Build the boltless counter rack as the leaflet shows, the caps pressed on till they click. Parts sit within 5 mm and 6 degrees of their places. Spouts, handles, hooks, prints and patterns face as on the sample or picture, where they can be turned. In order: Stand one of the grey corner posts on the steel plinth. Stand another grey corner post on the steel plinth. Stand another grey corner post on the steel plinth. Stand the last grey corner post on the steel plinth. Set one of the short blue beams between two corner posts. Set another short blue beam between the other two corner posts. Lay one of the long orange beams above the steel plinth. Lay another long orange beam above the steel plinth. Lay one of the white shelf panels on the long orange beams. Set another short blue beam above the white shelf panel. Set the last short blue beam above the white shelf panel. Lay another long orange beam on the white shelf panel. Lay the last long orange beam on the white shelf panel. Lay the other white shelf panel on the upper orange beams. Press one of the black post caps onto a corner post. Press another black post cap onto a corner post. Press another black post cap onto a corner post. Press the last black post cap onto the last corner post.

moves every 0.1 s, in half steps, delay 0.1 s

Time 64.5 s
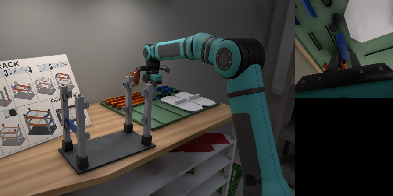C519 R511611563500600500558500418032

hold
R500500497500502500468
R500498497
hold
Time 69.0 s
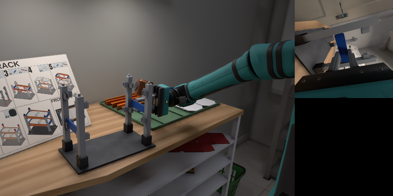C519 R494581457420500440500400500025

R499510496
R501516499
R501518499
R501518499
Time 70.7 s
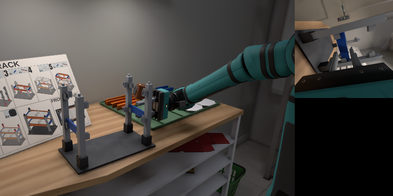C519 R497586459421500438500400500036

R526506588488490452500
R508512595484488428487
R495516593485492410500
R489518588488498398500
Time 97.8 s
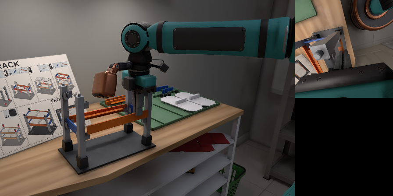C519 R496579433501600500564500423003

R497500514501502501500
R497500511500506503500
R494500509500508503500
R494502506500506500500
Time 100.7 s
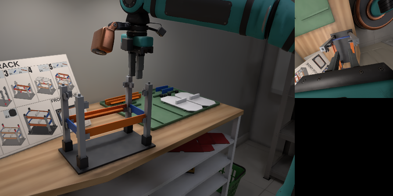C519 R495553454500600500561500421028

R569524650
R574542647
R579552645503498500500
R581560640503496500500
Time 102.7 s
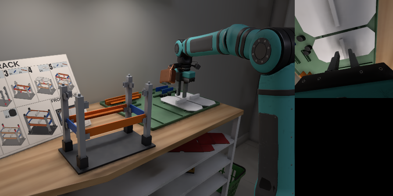C519 R548602547500600500568500427028

R503502500
hold
hold
hold
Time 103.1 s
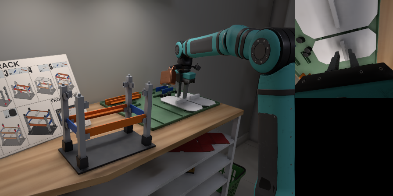C519 R548603547500600500568500427028

hold
hold
R500496497
R499496496
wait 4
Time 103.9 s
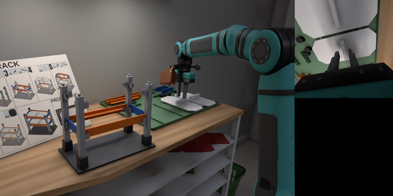C519 R548603547500600500568500427028

R501510496
R501522496
R500530497
R501530499
R501522499
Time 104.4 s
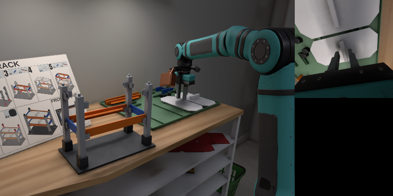C519 R548606547500600500568500427028

hold
R500504497
R500500497501498501472
hold
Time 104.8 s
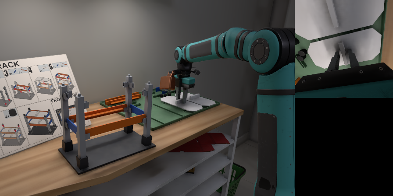C519 R548609547500600500568500427028

hold
R501496499500500500500
hold
hold
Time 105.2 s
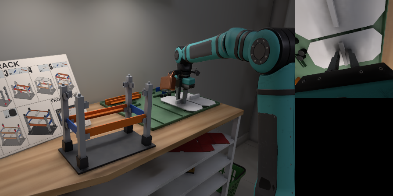C519 R548609547500600500569500427011

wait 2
R500494497
R500480497
R499460493
R491430477
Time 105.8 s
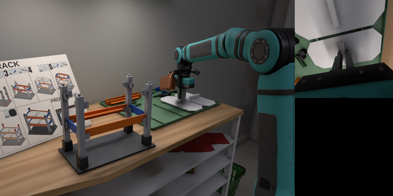C519 R548608547500600500569500427011

R481406456
R466386432
R453376414
R440374399
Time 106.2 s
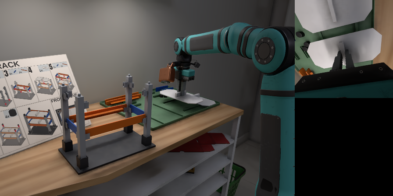C519 R544594540500600500569500427011

R434378390
R427384383500494500500
R423394379500484500500
R417400376501466501500
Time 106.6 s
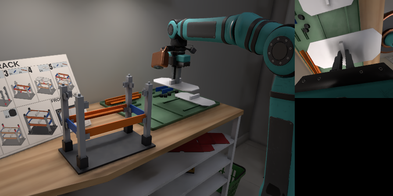C519 R533575523500600500570500428011

R413408375503452500500
R409416373503436500500
R406424370503426500500
R405430369503418500500
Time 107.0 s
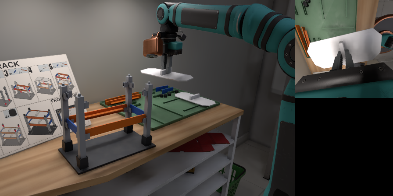C519 R519560503500600502586501449011

R403436368506416500500
R402444366506414500500
R399452363506414500500
R397460362503414500500
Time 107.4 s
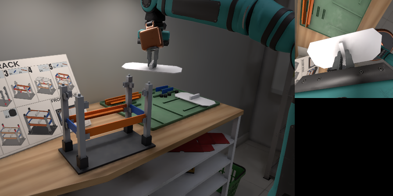C519 R504551482499600505600501493011

R397468359503416500500
R400478356504420501500
R402490355504426501500
R409504359504440501500
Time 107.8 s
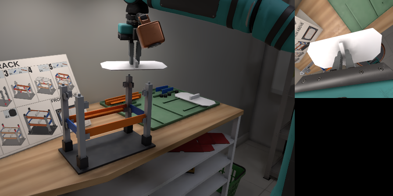C519 R488546460497600507593500538011

R420518370501454501500
R439528394500472500500
R457532424499484501500
R476526453
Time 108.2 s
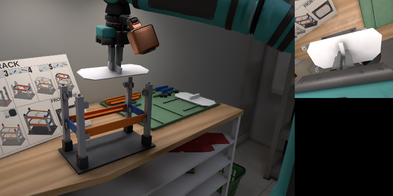C519 R475549440495600508581500559011

R489518477
R496508490500498500500
R500502497
hold
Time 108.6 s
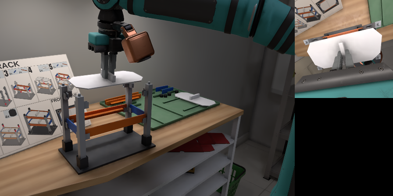C519 R473552436494600507579500561011

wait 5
R503498500
hold
hold
R503510500
R503524500
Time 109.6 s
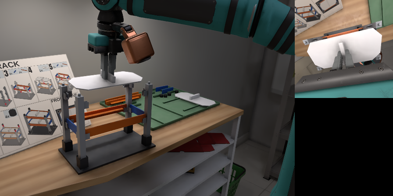C519 R473552436495600507579500561011

R504540499
R504550499
R504554499501500501500
R503556500
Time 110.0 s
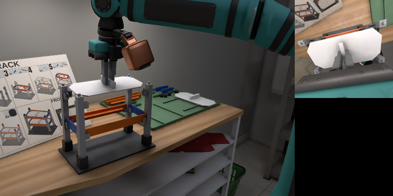C519 R473559436495600507579500561011

R501560499
R500564500
R500566500
R501562501
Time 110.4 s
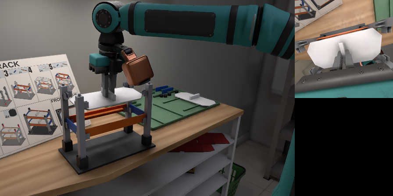C519 R473569436494600508579500561011

R501552501
R503538500
R500528500
R501522499
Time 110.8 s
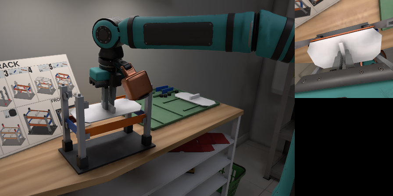C519 R473578437494600508579500561011

R504514496
R506506494499500499500
R506504494493500496500
R504506496489500492500
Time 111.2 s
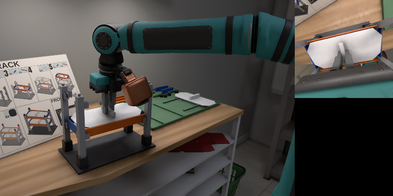C519 R473581436495600507579500561011

R500510500487500490500
R500510503490500493500
R500508503
R501504501
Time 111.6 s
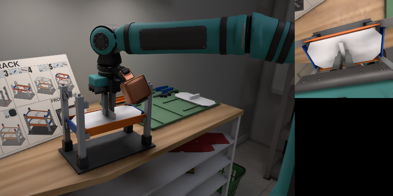C519 R473583436499600501579500561011

R501500499499500499500
hold
hold
hold
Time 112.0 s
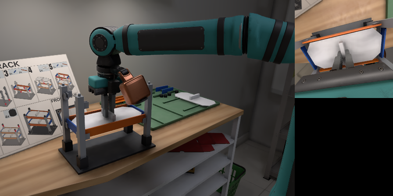C519 R473583436500600500579500561011

R503498500500500500510
hold
hold
hold
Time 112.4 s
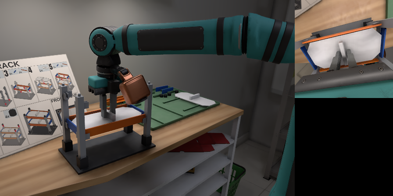C519 R473583436500600500579500561021

R501496499
R501480499
R500462503
R493442516
R487432538
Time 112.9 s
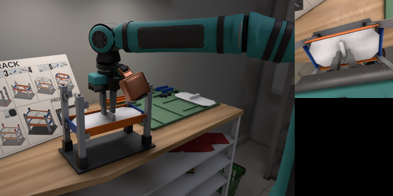C519 R473579437500600500579500561021

R485432578
R492440619
R508456651
R524470667501504501500
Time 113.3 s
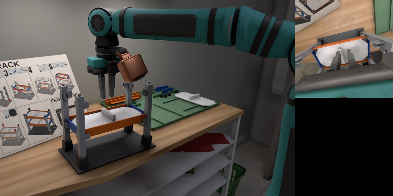C519 R471569453500600500579500561021

R541486672501510501500
R552496672501518501500
R560506672503528500500
R565512671501540499500
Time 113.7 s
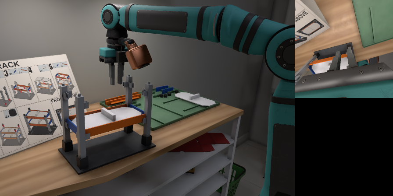C519 R477568480499600499584501555021

R567516668501550499500
R570520665501560499500
R574524664503564500500
R577528661501566499500
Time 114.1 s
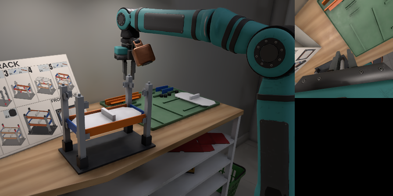C519 R488571507499600499596501528021

R579530659501568499500
R580532658501568499500
R581536657501568499500
R584538654503568500500
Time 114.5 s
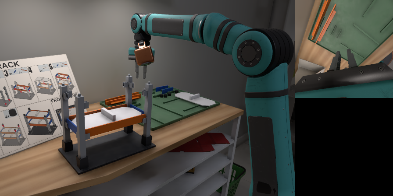C519 R500576533500600499600500491021

R584540654503566500500
R586542652503566500500
R586546649501566499500
R587550648500564500500
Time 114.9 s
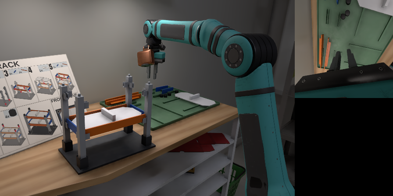C519 R513583558500600500589500455021

R586556647500558500500
R586560644500550500500
R581564634501536499500
R574566618501526499500
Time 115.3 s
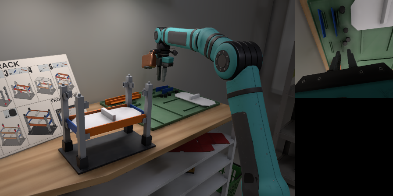C519 R527593582500600499572500431021

R558562589
R543554562503508500500
R524536535
R514522517
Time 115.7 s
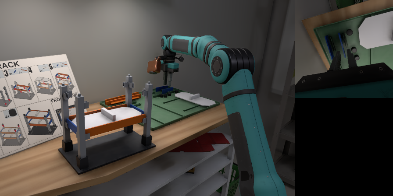C519 R535603594500600500568500426021

hold
hold
hold
hold
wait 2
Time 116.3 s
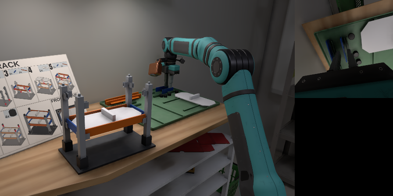C519 R535604595500600500568500426021

R499494496
hold
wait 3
R501506499
R501516499
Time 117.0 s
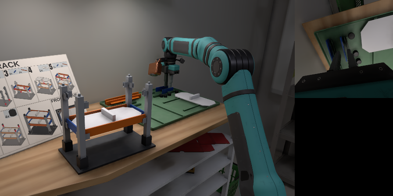C519 R535604595500600500568500426021

R501524499
R501524499
R500518497
hold
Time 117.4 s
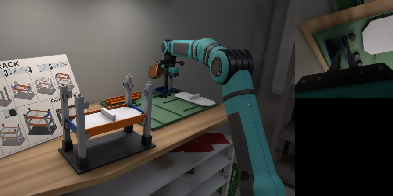C519 R535608595500600500568500426021

hold
R501498496500500500479
hold
hold
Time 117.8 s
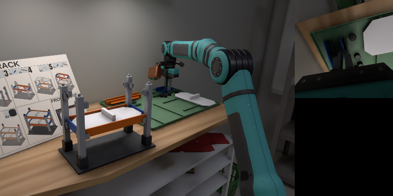C519 R535609595500600500568500426003

R501496499
R501494499
R501480499
R500462494
R491438480
